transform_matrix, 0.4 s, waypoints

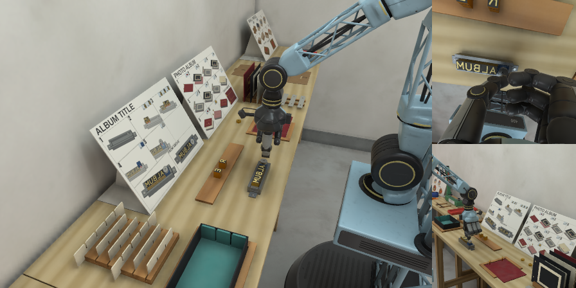R 445 70 83, 0 0 -100, 21 -98 0, 0, tips 0 0 176, 30 14 133, 0 15 132, -30 14 132. Base. Camera 208 931 681, 38 -75 -54, -90 -44 0
matrix: 0.978 0.211 0.000 0.445 0.211 -0.978 -0.001 0.070 0.000 0.001 -1.000 0.083; gripper: 0.000; thumb: 0.000 0.000 0.176; index: 0.030 0.014 0.133; middle: 0.000 0.015 0.132; ring: -0.030 0.014 0.132
base: 0.000 0.000 0.000

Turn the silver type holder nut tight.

matrix: 0.630 0.776 0.000 0.452 0.776 -0.630 -0.001 0.067 -0.001 0.000 -1.000 0.083; index: 0.030 0.014 0.132; middle: 0.000 0.015 0.133
